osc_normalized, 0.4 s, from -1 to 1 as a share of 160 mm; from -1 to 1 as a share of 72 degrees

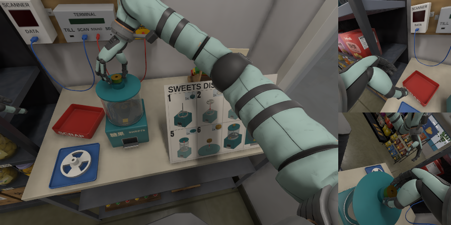R 548 -9 287, 0 -1 -100, -24 97 -1, 33, tips 14 16 105, 18 62 106, 3 62 105. L 498 241 286, 40 -41 -82, -70 -71 1, 46, tips 13 -10 105, 18 -68 105, 3 -69 105. Base. Head -19 42. Camera 137 -26 569, 61 -24 -75, -32 -95 4

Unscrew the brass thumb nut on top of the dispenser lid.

[-0.003, 0.003, 0.000, 0.004, -0.003, -0.562, 0.04, -0.005, 0.006, 0.000, -0.005, -0.009, -0.006, 0.000, 0.000, 0.000, -0.002, -0.002, 0.001, 0.000, 0.000, 0.000, -0.15, 0.000, 0.000, 0.000, 0.000, 0.000, 0.000, 0.000, 0.000, 0.000, 0.000, 0.000, 0.000, 0.000, 0.000]
